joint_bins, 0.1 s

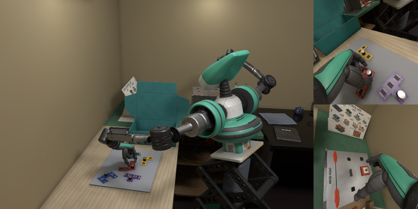R joints 60 101 -1 120 103 -91 30, 401 -356 357, 0 0 -100, 100 0 0, 96, tips 15 -12 123, 21 106 124, 4 106 125, -13 107 122, -28 104 102. L joints 75 91 -74 81 129 -97 -87, 352 483 46, -34 -5 -94, -14 99 0, 20, tips 15 -23 124, 16 -72 125, 6 -44 74, -10 -40 66, -21 -39 60. Torso joints 147. Base. Camera -586 1263 828, 65 -68 -34, -72 -70 1

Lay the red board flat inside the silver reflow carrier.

129 128 128 128 128 128 128 255 128 128 128 128 128 128 128 128 128 128 128 128 128 128 128 127 128 127 128 128 129 127 44 128 128 128 128 130 128 128 128 128 128 128 128 128 128 128 128 128 128 128
